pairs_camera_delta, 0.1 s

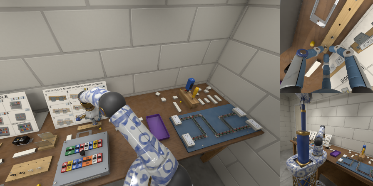R -323 209 801, 0 74 67, -26 -65 72, 18, tips 0 -17 146, 15 8 147, -15 9 147. Base. Camera 1624, 0 -74 -67

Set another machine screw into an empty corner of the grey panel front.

position x=+0 y=+4 z=+3 grip=+1 thumb thumb_x=+0 thumb_y=+0 thumb_z=+0 index index_x=+0 index_y=+0 index_z=+0 middle middle_x=+0 middle_y=+0 middle_z=+0
